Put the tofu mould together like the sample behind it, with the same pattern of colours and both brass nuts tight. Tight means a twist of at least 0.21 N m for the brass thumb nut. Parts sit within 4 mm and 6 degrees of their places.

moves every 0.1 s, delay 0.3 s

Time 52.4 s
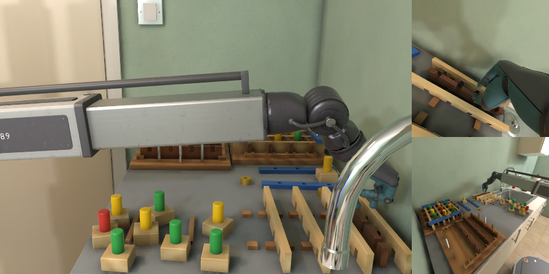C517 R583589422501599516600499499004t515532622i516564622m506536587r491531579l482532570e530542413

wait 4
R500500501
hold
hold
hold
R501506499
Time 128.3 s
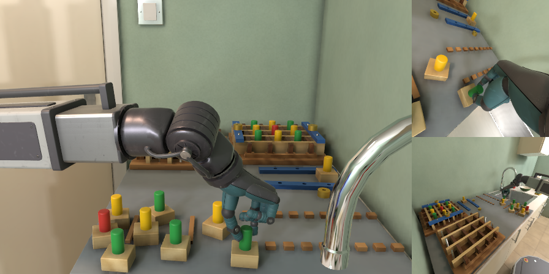C517 R523592401500600499587500549002t515530622i516562622m507533579r491530572l483530562e477544392

R498461524
R495467538m500500497r500500496l500501499
R494476547
R493485552501499500500
R492491554501498500500m500501498r500500497
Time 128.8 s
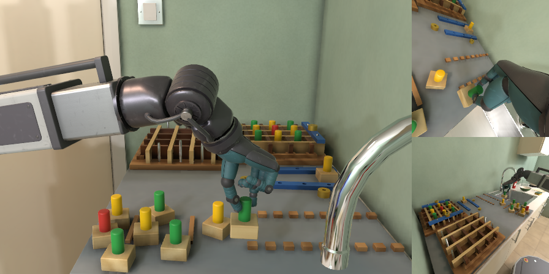C517 R523577405501600499587500549002t515530622i516562622m507532573r492528567l483530558e476532395

R492495554
R492497554
R491499555501499501500
R490500554
R491500554500499500500
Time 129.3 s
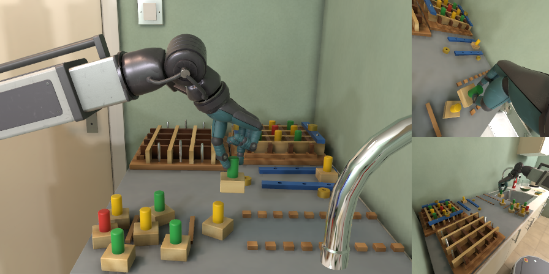C517 R519569432501600499586500551002t515530622i516562622m507533570r492528564l483531557e472526417

R491500554500499500500
R491500554501499500500
R492500554501498500500
R492500554
R492500554
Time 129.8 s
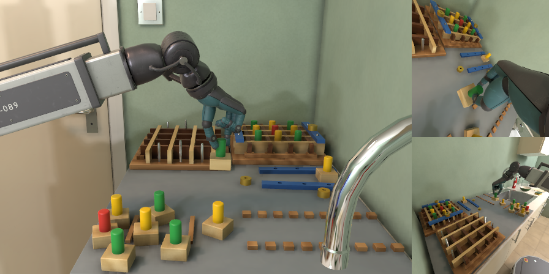C517 R514569460500600499585500552002t515530622i516562622m507533570r492528564l483531557e468526440

R492500554501499500500
R492500554
R492500553501499500500
R492500553
R492500554501499500500
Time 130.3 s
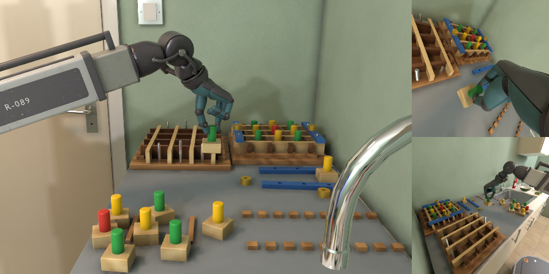C517 R510569489500600499584500554002t515530622i516561622m507533570r492528564l483531557e465526463

R492501554
R493504548500499500500
R494510540500499500500
R496514526501499500500
R498514512
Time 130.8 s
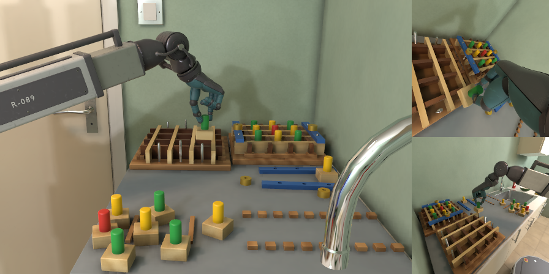C517 R505569518501600500584500555002t515530622i516561622m507533570r492528564l483531557e463525486

R500510503
hold
hold
hold
hold
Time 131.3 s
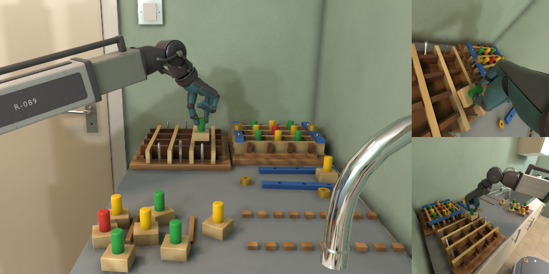C517 R503575530501600500583500556002t515530622i516561622m507533570r492528564l483531557e462530497

hold
R501499497t503515495l501500500
hold
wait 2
R502500499
R503501499499500499500
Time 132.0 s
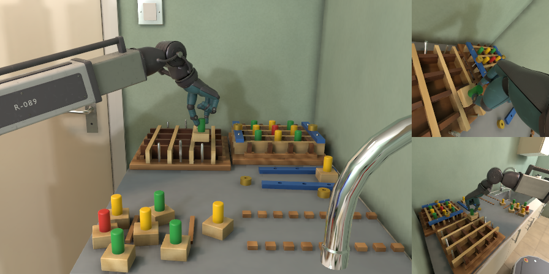C517 R503575530501600500583499556002t516530622i516561622m507533570r492528564l483531556e462530496

R504503498498500498500
R504503499
R502503499500500499500
R501504499
R501505498
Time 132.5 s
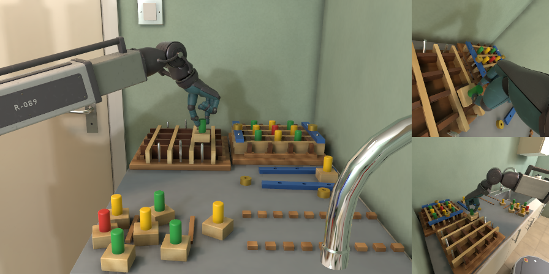C517 R504576530502600499583499556002t516530622i516561622m507533570r492528564l483531556e462531497

R501506499
R501506499
R501506499
R501505499
R501505499
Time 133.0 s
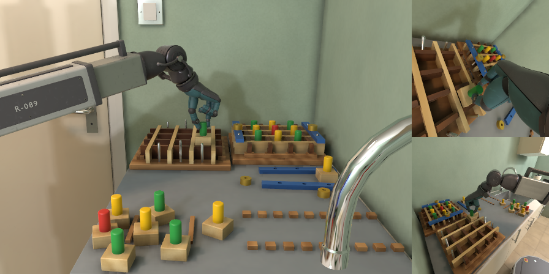C517 R504578529503600498583498556002t516530622i516561622m507533570r492528564l483531556e462533497

R501506499
R501506499
R501506499
R501505499
R501505499
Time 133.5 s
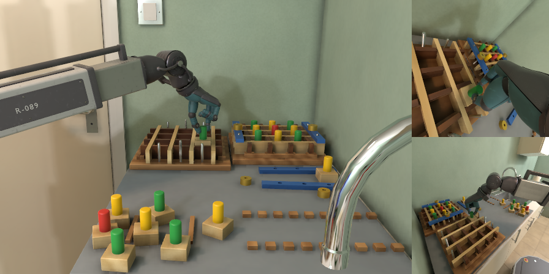C517 R504581529503600498583498556002t516530622i516561622m507533570r492528564l483531556e462536497

R501506499
R501506499
R501506499
R501505499
R501505499
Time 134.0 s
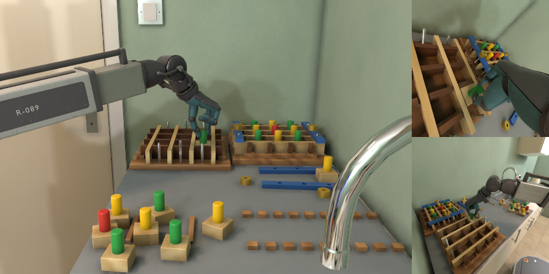C517 R504584529503600498583498556002t516530622i516561622m507533570r492528564l483531556e462538496

R501505499
R501504499
hold
hold
Rt501508498i501494499r500500499
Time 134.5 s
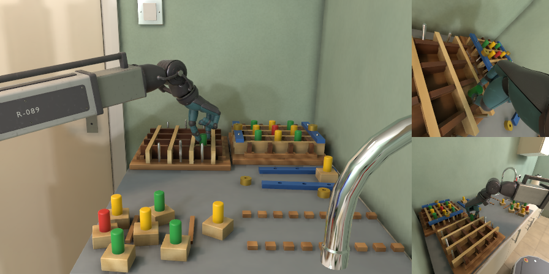C517 R504587529503600498583498556002t516530622i516561622m507533570r492528564l483531556e462541496

R501500499t500501500i500499500r500500499
R501499499t500499500i500501500r499500500
R501498499r499500500
R501491499t500499500i500501500r500500499
R501484497r500500499
R502483484500499500500t500496500i499504501
R503486468500498500500t500493500i499509501m500500506r500500504l500499505
R504492454500498501500t499495500m500501506r500502509l500500509
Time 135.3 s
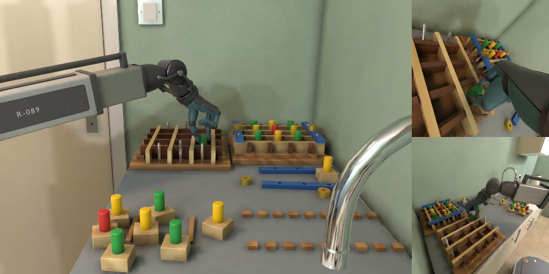C517 R504586529503600498583498556005t516528622i516563622m507533570r492528564l483531556e462540496

R505497448500498501500t499498500m500502508l500500507
R505500446500497501500m500501505r500501504l500502508
R505500446500497501500m500500507r499501503
R506500446500497500500m500501506r499501503l500501505
R506500446500498500500m500501505r499501503l500501502
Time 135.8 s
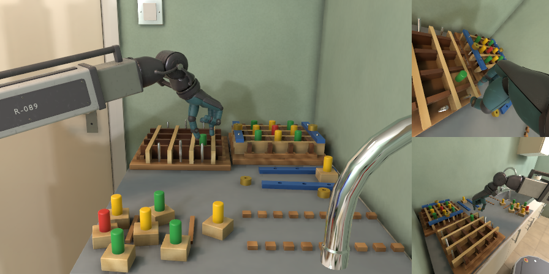C517 R505580513503600499581499558016t515522622i515572623m507534576r492530572l483530563e462535481

R507500447500498501500m500501503l500501502
R509500447499497501500m500502503r500500501l500501502
R511500447499497501500
R512500447500498500500
R512500447500498500500
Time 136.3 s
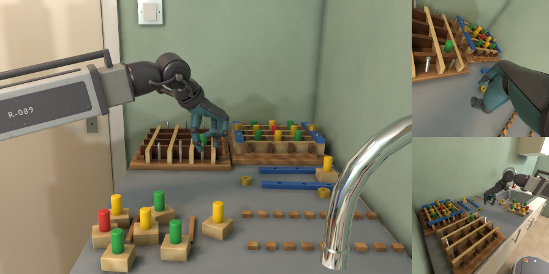C517 R508580485502600500578499562016t515522622i515572623m507535585r491531577l482532569e464535457

R511500448499497501500
R509500447499497501500
R506500447500498501500
R502500447500498500500
R499501448499497500500
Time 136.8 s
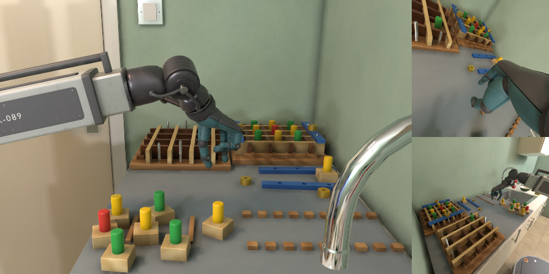C517 R512580460502600500576499566017t515522622i515572623m507537587r491531578l482532570e469535434

R497503454
R496506464499498501500
R497509479500499501500
R499511491
R501508497
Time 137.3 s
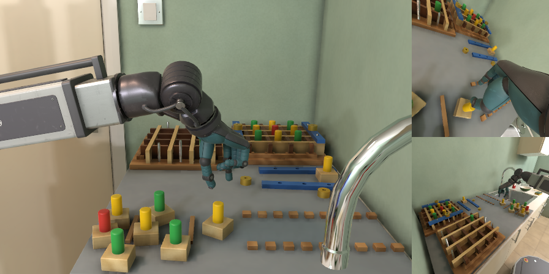C517 R513580430501600500572499569017t515522622i515572623m507537587r491531578l482532570e470535412

hold
hold
hold
hold
hold
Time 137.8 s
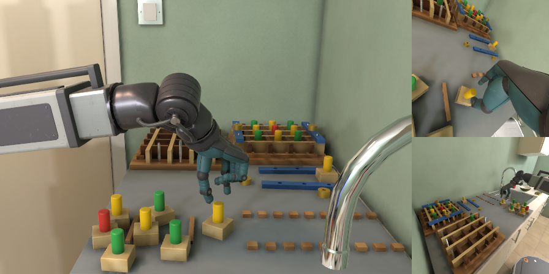C517 R512584424500600500571500570017t515522622i515572623m507537587r491531578l482532570e470538407

R500500502
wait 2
R501501500
hold
R501501500
R501506500
R502511500
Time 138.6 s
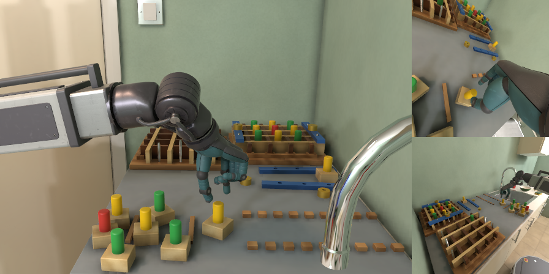C517 R512584425500600500571500570017t515522622i515572623m507537587r491531578l482532570e470538408

R502515500
R501516500
R501512500
R501507500
R501503500
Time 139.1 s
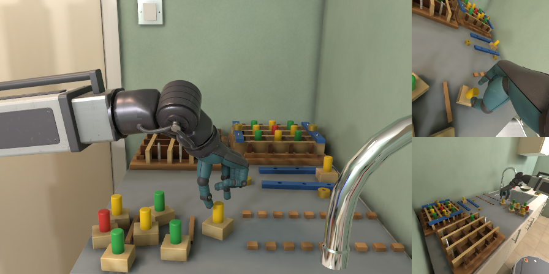C517 R512588425500600500571500570017t515522622i515572623m507537587r491531578l482532570e470542408

hold
hold
hold
Rt500504500i500492499
Rt500508500i501489499
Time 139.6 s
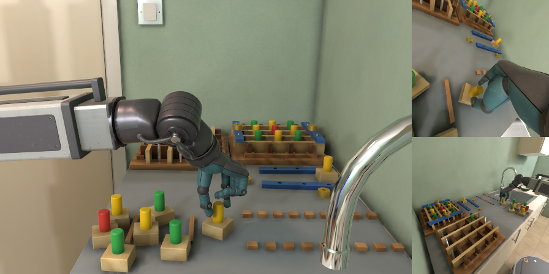C517 R512592425500600500571500570017t515522622i515572623m507537587r491531578l482532570e470545408

Rt500510500i501488499
Rt500511500i501492499
Rt500503499i500499500r500500499
Rt501508496i501494499m500498497r500499496l501499498
Rt502514494i502488497m500498496l501499496
Ri502487497m500498496r500499496l502499496
